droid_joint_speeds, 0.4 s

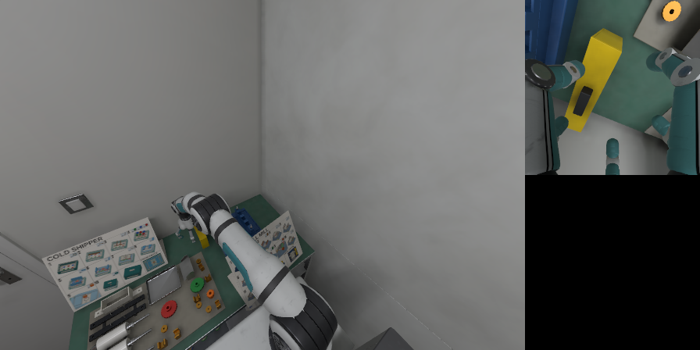R joints -12 71 57 -4 44 -48, 773 137 147, 14 -3 -99, 46 89 4, 106, tips 0 -61 146, 67 -22 146, 36 49 147, -36 49 146, -65 -21 147. Torso joints 872. Base. Camera 17 140 1033, 67 -44 -60, -55 -83 0

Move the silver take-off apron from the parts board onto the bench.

[-0.15, -0.16, 0.30, -0.04, -0.08, 0.88, 0.20, 0.000, -0.013, 0.000, 0.006, 0.000, 0.000, 0.008, 0.008, 0.000, -0.008, 0.011, 0.000, -0.005, -0.002, -0.001, 0.000, 0.000, 0.000, 0.000]
